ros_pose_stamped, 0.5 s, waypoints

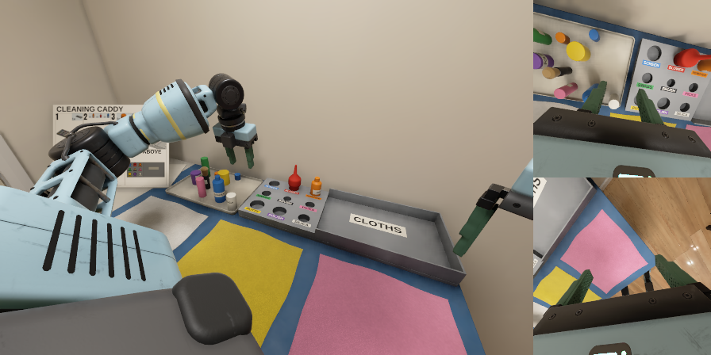R 498 19 203, 0 0 -100, 0 -100 0, 110. L 450 578 138, 19 11 -98, 49 -87 0, 53. Base. Head 55 30. Camera 190 74 406, 50 71 -50, 82 -57 0
right_pose: {position: {x: 0.4982, y: 0.0190, z: 0.2033}, orientation: {x: -1.000, y: 0.000, z: 0.000, w: 0.000}}
right_gripper: {position: 0.1100}
left_pose: {position: {x: 0.4495, y: 0.5775, z: 0.1385}, orientation: {x: -0.962, y: -0.250, z: -0.108, w: 0.028}}
left_gripper: {position: 0.0532}
base: {forward: 0.0000, left: 0.0000, turn_left: 0.000}
head: {pan: 0.961, tilt: 0.523}

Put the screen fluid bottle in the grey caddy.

left_pose: {position: {x: 0.3831, y: 0.6109, z: 0.1253}, orientation: {x: -0.963, y: -0.246, z: -0.108, w: 0.031}}
base: {forward: 0.0009, left: -0.0002, turn_left: -0.001}
head: {pan: 0.945, tilt: 0.513}
